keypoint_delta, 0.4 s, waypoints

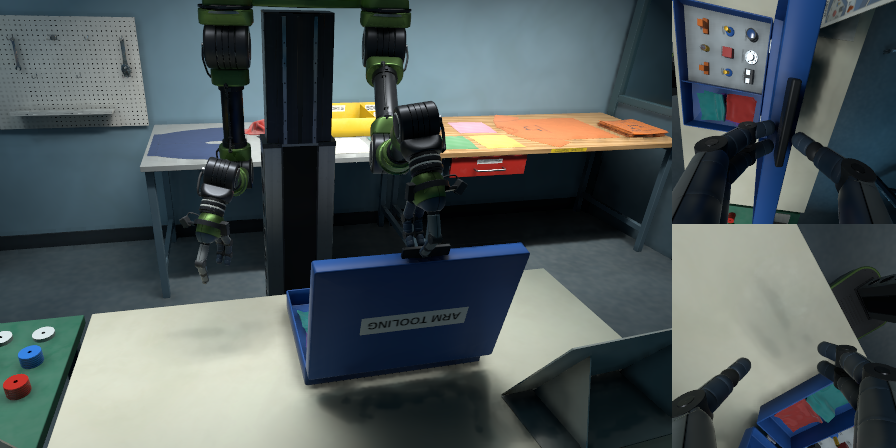R -282 662 1072, 0 100 0, 28 0 96, 72, tips 0 -45 145, 12 44 146, -12 44 147. L 179 464 854, 0 100 0, 31 0 -95, 18, tips 0 17 144, 12 -18 145, -12 -18 146. Base. Camera 864, 1 44 90, 100 -3 0

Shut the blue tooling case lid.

R500500500499500495501500504t500500500i500500500m500500500 L500505500502499496499499505t500500502i500500501m500502501 B500500500
